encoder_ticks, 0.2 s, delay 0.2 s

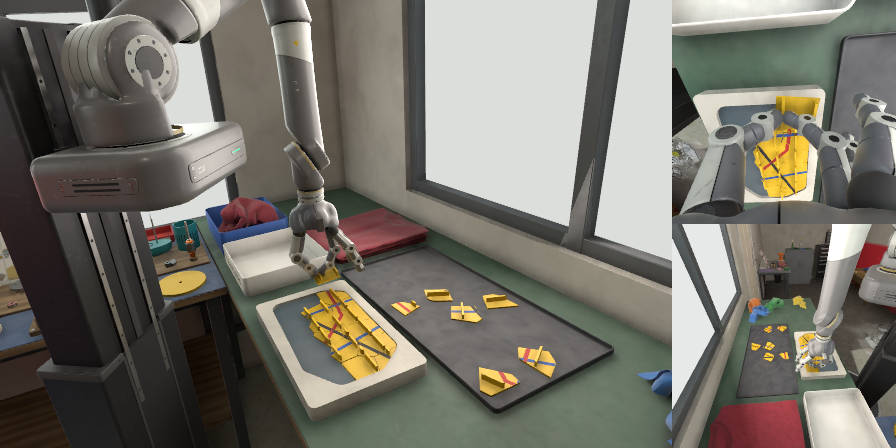R joints -67 56 -5 128 -51 -7 90, 227 315 92, -1 0 -100, 88 48 0, 0, tips 0 -13 175, 30 97 175, 0 8 177, -30 96 175. Torso joints 992. Base. Camera 470 -571 560, -20 91 -36, 98 18 -8
1281,2682,1987,3505,1468,1967,3071,0,0,-13,175,30,97,175,0,8,177,-30,96,175,992,0,0,2048

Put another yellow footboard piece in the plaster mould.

1123,2742,1879,3598,1666,1780,2991,0,0,2,168,30,95,176,0,-15,165,-30,94,176,991,0,0,2048
